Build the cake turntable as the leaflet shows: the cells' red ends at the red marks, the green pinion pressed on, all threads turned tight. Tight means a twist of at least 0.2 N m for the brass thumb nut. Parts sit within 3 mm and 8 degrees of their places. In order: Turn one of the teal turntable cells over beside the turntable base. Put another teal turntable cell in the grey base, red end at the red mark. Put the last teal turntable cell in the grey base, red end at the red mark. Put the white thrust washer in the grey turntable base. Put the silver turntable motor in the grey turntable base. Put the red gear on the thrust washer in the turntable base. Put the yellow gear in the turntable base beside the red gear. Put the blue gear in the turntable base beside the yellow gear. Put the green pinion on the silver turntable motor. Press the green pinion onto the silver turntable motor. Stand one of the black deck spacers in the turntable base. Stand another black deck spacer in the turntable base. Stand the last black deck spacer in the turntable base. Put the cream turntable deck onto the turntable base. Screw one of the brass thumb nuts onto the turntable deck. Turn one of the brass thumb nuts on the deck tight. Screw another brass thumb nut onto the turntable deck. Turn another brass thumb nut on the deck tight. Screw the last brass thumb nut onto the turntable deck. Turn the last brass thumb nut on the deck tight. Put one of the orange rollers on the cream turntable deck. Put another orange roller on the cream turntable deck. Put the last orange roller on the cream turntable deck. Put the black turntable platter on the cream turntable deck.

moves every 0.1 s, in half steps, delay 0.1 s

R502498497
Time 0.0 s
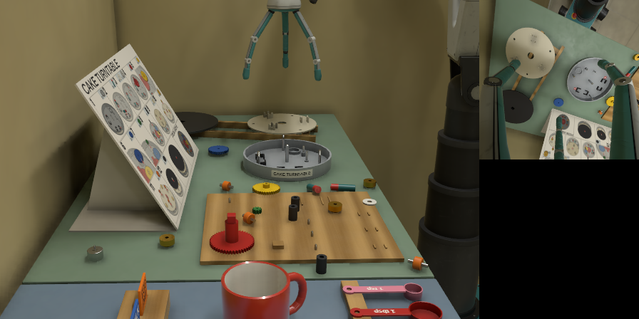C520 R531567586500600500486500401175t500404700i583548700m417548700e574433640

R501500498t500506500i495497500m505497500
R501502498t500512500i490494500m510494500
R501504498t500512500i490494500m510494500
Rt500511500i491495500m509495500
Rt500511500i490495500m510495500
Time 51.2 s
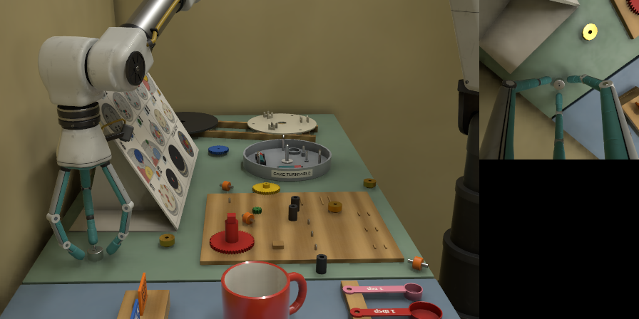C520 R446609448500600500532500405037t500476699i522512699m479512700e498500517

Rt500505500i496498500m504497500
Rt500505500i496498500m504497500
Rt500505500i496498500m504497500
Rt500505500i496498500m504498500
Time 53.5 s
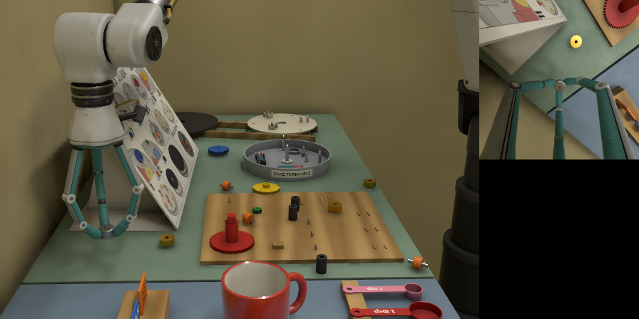C520 R453599448499600500532500405020t500485699i515509699m486508699e497491522

hold
hold
hold
R503496499 B500501500
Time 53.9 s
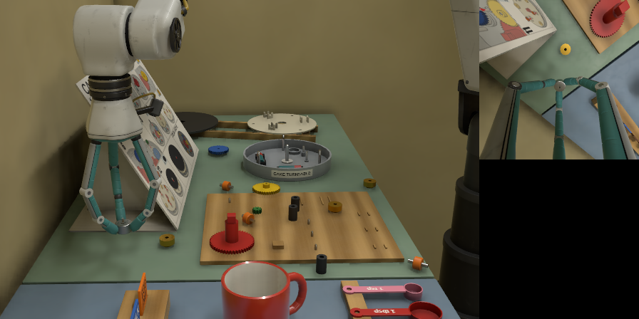C520 R459598447500600500532500405020t500485699i515509699m486508699e497489523

B496507496
B490519489
B484533481
B479546474
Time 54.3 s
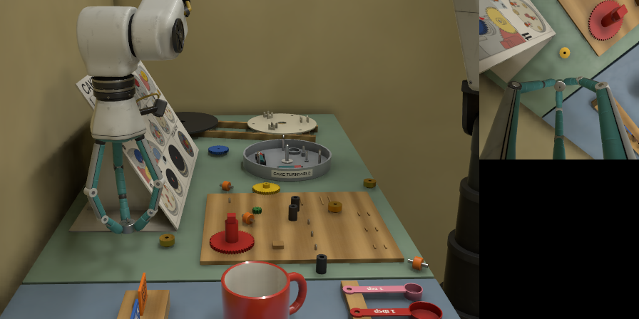C520 R461598449500600499530499404020t500485699i515509699m486508699e501489523

B475554470
B473557468
B474555468
B476549470
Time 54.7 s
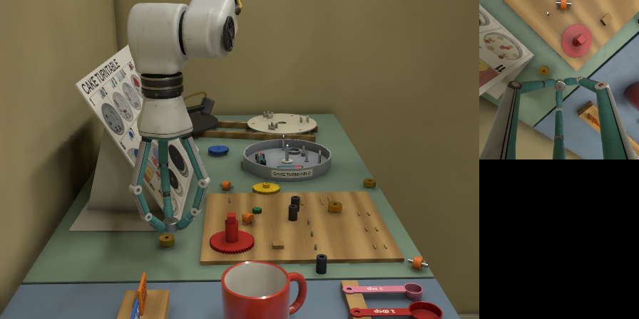C520 R480597447500600500522500402020t500485699i515509699m486508699e522489519

B480539476
B486527483
B493514491
hold
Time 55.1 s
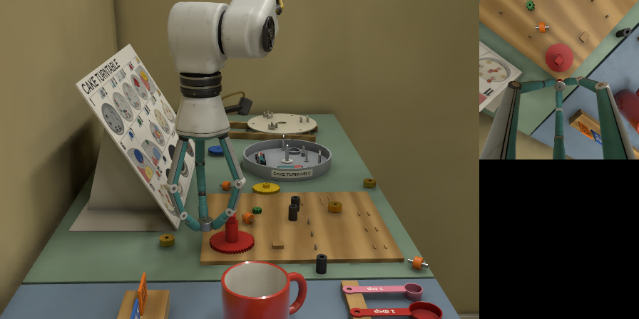C520 R491597448499600500515500401020t500485699i515509699m486508699e541489518

hold
hold
hold
hold
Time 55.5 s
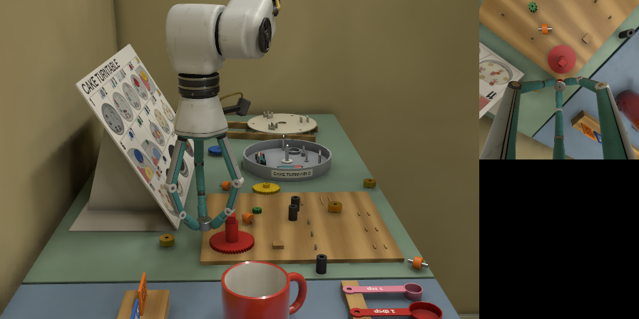C520 R490598450500600500515500401020t500485699i515509699m486508699e542489518

hold
Ri487491495m514492494
hold
hold
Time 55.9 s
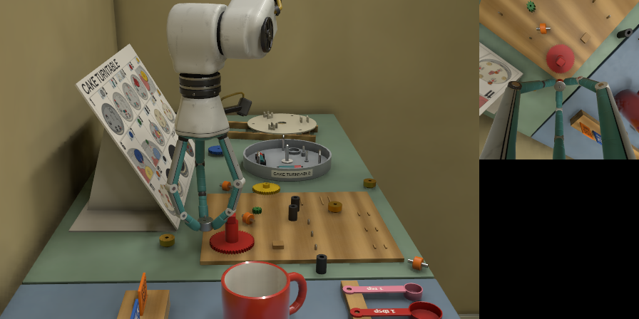C520 R491598448500600500515500401019t500485699i515509699m486508699e542489517

R503480502
R506464509
R518450539
R534454575500498500500
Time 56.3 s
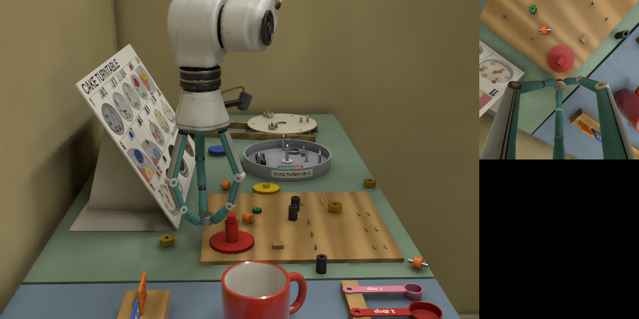C520 R491595449500600500515500401019t500485699i515508699m486508699e542488518

R544468607500494500500e524468613
R550484625500492500500
R554494630501488498500
R556496631501484498500e546522639
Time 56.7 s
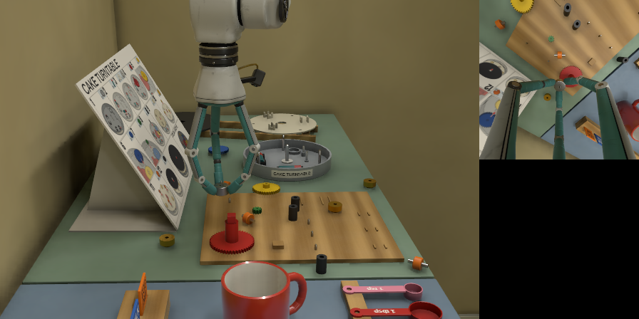C520 R498590467499600500518500402019t500485699i515508699m486508699e546482535

R556496631501482498500
R555498632501482498500
R553498631500482500500
R554498630500482500500e580540622
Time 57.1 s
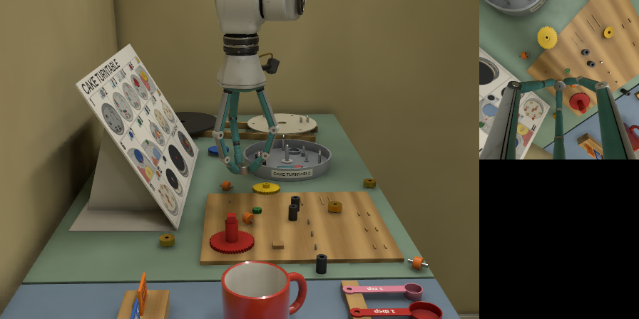C520 R507590490500600500528500404019t500485699i515508699m486508699e555485559

R554496630500482500500e589546618
R554496630501484498500e596546611
R553498631503484499500e602538601
R553498631503484499500
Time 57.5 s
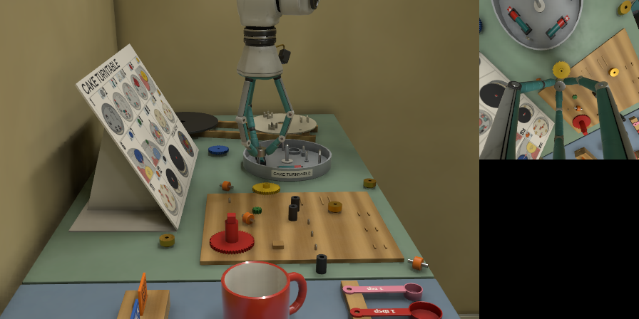C520 R515590512500600499538499407019t500485699i515508699m486508699e570492580

R553498631503482499500
R554496630500482500500
R556498631500482500500
R554498630500484500500
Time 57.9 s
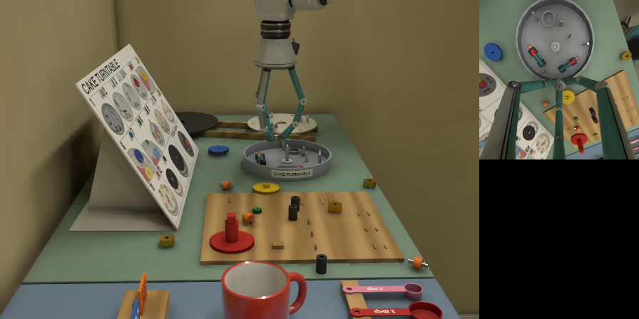C520 R524590535500600499547500412019t500485699i515508699m486508699e589499595

R553502631503488499500
R552510626503492499500e614548535
R544540607
R536572583
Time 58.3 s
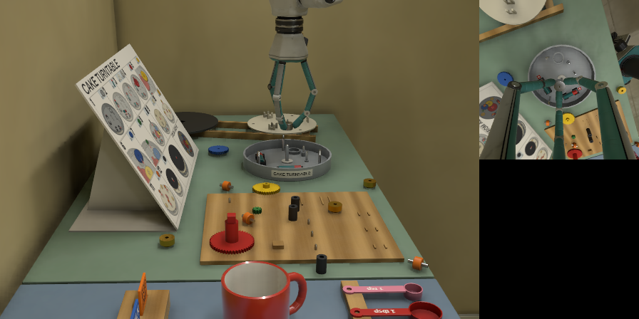C520 R533591557500600499553500415019t500485699i515508699m486508699e610507604

R522584549
R511572523
R506542506i486493495m513492495
hold
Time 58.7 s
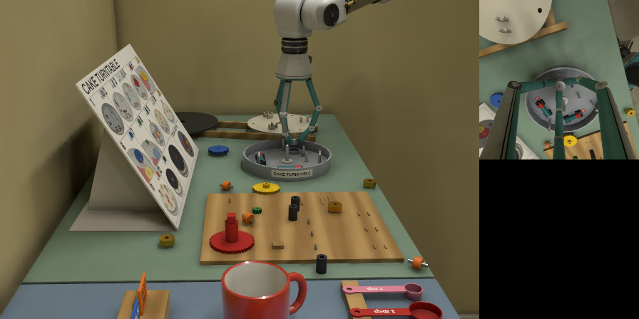C520 R536604566500600500554500416019t500485699i515508699m486508699e617510605

hold
R503498499
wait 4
R502498497
R500498496
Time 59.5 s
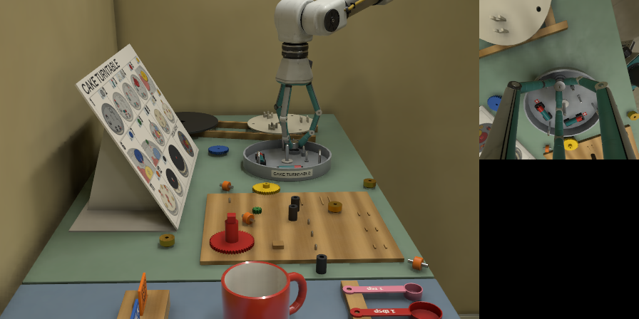C520 R536606566500600500553500415019t500485699i515509699m486508699e617509605

hold
hold
hold
R506504499
R509510501e502494501
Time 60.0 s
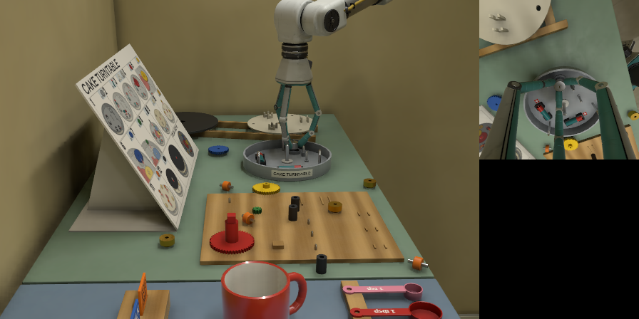C520 R536606566500600500553500415019t500485699i515509699m486508699e616509605

Re502494501
R504504500
hold
hold
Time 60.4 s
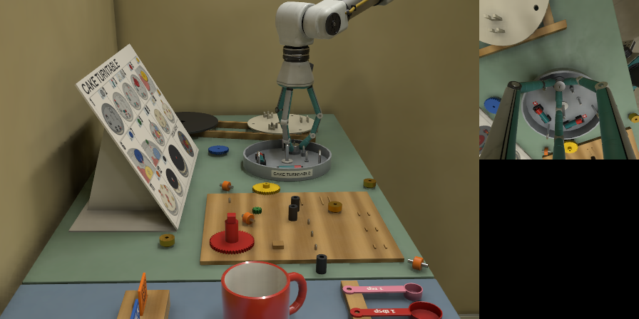C520 R537607566500600500553500415019t500485699i515509699m486508699e617508605

Ri487491495m514494495
hold
R503498499t500505499i493496498m507497498
R503500499t500499500i499501500m500499500
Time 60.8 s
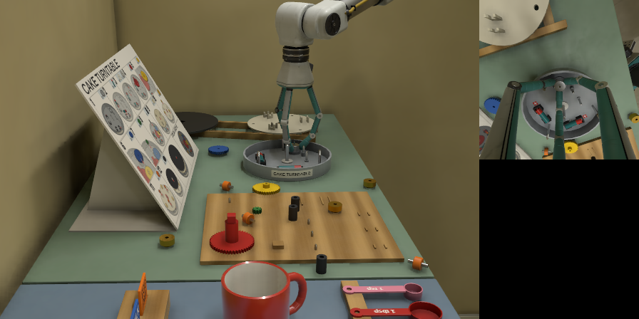C520 R537607566500600500553500415020t500485699i516508699m487508699e616508605

Ri500501500m499500500
Rt500498500i501501500m498500500
R501494498t500498500i502501500m498501500
R501484498t500498500i502501500m498501500
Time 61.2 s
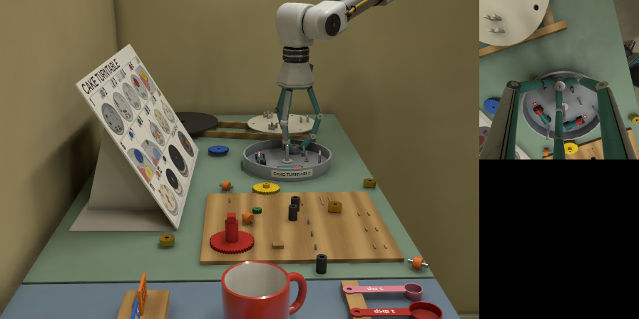C520 R537608566500600500553500415024t500482699i517510699m484509699e616508605

R501474498t500497500m498502500
R504468498m498502500
R506472499t500498500
Ri501500500
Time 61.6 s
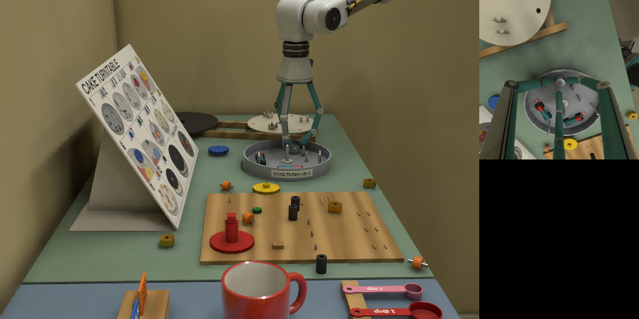C520 R537604566500600500554500416029t500479699i518511699m482511699e617508606

Rt500499500m499500500
hold
hold
R500478496t500494500i505503500m495503500
R499456490t500491500i507504500m493504500
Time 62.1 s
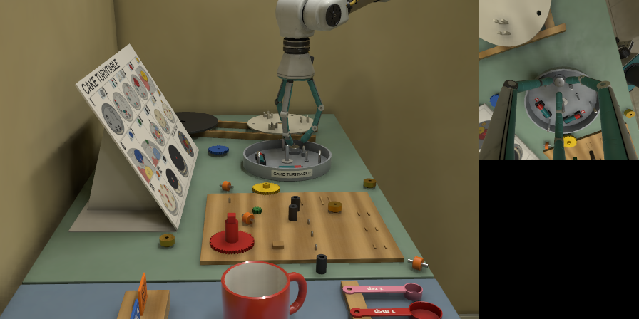C520 R537603566500600500553500415032t500478699i519511699m481511699e618508606

R490434466i506504500m494504500
R483428436
R471442402
R465462382
